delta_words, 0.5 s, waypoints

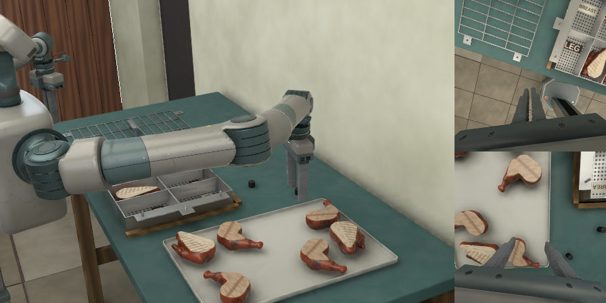R 154 822 1568, -1 100 0, -24 -1 97, 78. L -632 731 1996, 0 100 0, 78 0 -63, 7. Base. Camera 929, -2 40 91, 100 5 0

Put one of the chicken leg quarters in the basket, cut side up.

R right 65 down 25 near 26 cw 1 tipright 1 L right 0 open 2 B500500500
